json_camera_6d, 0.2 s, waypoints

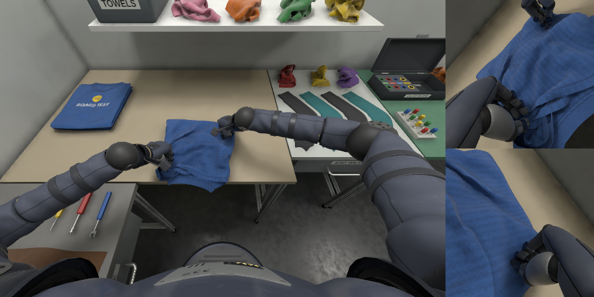R 9 -49 742, 0 58 82, -48 -72 51, 0, tips 13 47 122, 21 50 125, 2 47 124, -13 47 122, -28 49 109. L -204 56 643, 0 58 81, -30 77 -56, 5, tips 15 -36 124, 21 -55 126, 4 -58 125, -13 -57 122, -28 -59 109. Base. Head 0 54. Camera 597, 0 -58 -81
{"right": {"position": [0.009, -0.049, 0.742], "rotation": [-0.878, 0.389, -0.280, -0.479, -0.717, 0.507], "gripper": 0.000, "thumb": [0.013, 0.047, 0.122], "index": [0.021, 0.050, 0.125], "middle": [0.002, 0.047, 0.124], "ring": [-0.013, 0.047, 0.122], "little": [-0.028, 0.049, 0.109]}, "left": {"position": [-0.204, 0.056, 0.643], "rotation": [0.954, 0.242, -0.176, -0.299, 0.775, -0.557], "gripper": 0.005, "thumb": [0.015, -0.036, 0.124], "index": [0.021, -0.055, 0.126], "middle": [0.004, -0.058, 0.125], "ring": [-0.013, -0.057, 0.122], "little": [-0.028, -0.059, 0.109]}, "base": [0.000, 0.000, 0.000], "head": [-0.001, 0.950]}

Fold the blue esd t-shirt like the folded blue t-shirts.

{"right": {"position": [0.009, -0.048, 0.743], "rotation": [-0.877, 0.389, -0.280, -0.480, -0.715, 0.508], "gripper": 0.000, "thumb": [0.019, 0.073, 0.107], "index": [0.019, 0.031, 0.116], "middle": [0.005, 0.040, 0.120], "ring": [-0.013, 0.047, 0.122], "little": [-0.028, 0.049, 0.109]}, "left": {"position": [-0.204, 0.056, 0.643], "rotation": [0.953, 0.245, -0.176, -0.301, 0.774, -0.557], "gripper": 0.000, "thumb": [0.015, -0.041, 0.124], "index": [0.021, -0.048, 0.125], "middle": [0.004, -0.053, 0.125], "ring": [-0.013, -0.052, 0.122], "little": [-0.028, -0.054, 0.109]}, "base": [0.000, 0.000, 0.000], "head": [-0.001, 0.950]}
